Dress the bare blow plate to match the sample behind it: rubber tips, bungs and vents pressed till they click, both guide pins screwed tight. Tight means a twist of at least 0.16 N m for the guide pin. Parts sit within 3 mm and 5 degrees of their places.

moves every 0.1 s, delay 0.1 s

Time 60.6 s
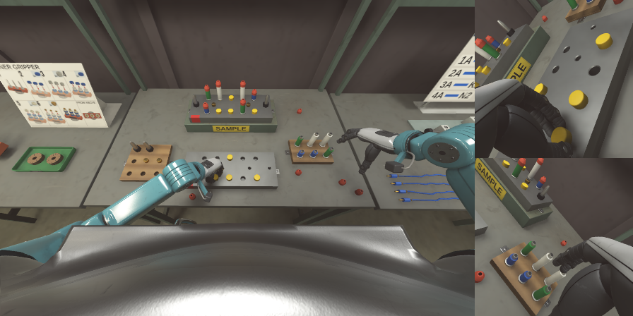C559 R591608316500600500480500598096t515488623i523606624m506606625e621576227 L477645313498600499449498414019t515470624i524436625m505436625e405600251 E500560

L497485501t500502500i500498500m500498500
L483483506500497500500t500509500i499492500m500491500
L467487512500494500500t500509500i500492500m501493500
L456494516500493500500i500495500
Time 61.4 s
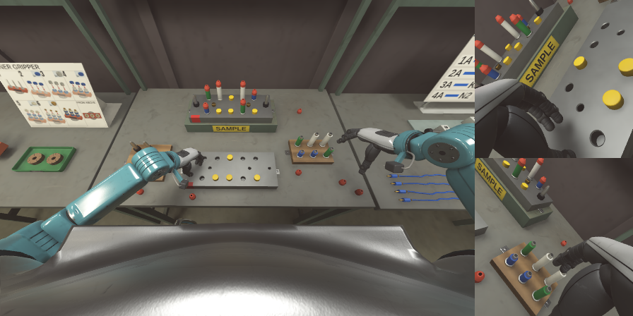C559 R591608316500600500480500598096t515488623i523606624m506606625e621576227 L454639320499600499460498408038t515479624i524426625m506427625e392592249 E500560

L451504518500493500500
L451505518501492500500
L451505517501492500500
L453505516501492500500
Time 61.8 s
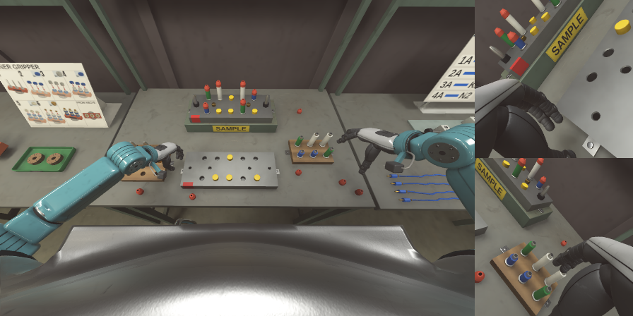C559 R591608316500600500480500598096t515488623i523606624m506606625e621576227 L434641328500600499470499404038t515479624i524426625m506427625e384585247 E500560

L456506515501493500500
L466507512500495500500
L477506509500496500500
L489504504
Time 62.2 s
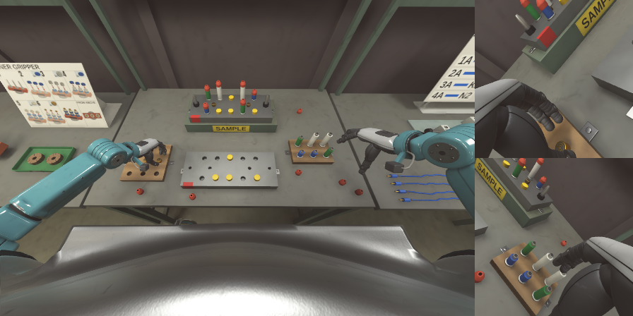C559 R591608316500600500480500598096t515488623i523606624m506606625e621576227 L416643334500600500480500402038t515479624i524426625m506427625e380580247 E500560

hold
hold
hold
L501507500t500495500i500505500m500505500
